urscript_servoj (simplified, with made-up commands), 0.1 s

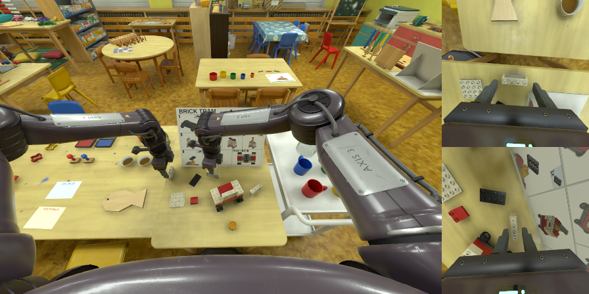R joints 94 -2 -119 72 -63 12 -88, 500 33 67, 0 0 -100, 96 -29 0, 28. L joints 100 40 -126 91 -60 7 50, 506 244 68, 0 0 -100, 100 -1 0, 76. Torso joints 703. Base. Head -1 50. Camera 134 1 669, 64 -1 -77, -1 -100 0
right: servoj([1.6345, -0.0304, -2.0767, 1.2481, -1.0998, 0.2103, -1.5293])
right: rq_move(191)
left: servoj([1.7404, 0.6951, -2.1980, 1.5906, -1.0487, 0.1156, 0.8776])
left: rq_move(79)
set_torso([0.703])
set_base([0.000, 0.000, 0.0000])
set_head([-0.0130, 0.8739])

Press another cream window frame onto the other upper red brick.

right: servoj([1.5953, -0.0404, -2.0986, 1.2235, -1.0731, 0.1912, -1.5366])
set_base([0.000, 0.000, 0.0001])
